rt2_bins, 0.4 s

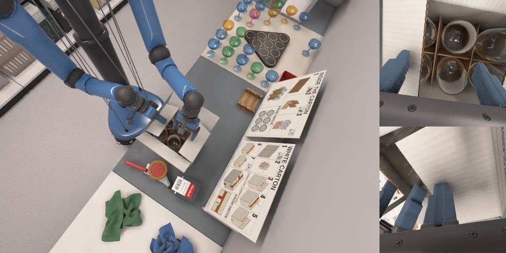R 526 49 280, 51 40 -76, -81 -6 -58, 0. L 632 99 283, 14 -25 -96, -94 -33 -5, 94. Base. Camera 814 -76 1105, -22 24 -94, 58 81 7

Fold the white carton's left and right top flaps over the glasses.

0 133 130 104 128 128 128 255 111 122 104 126 135 128 1 128 128 128
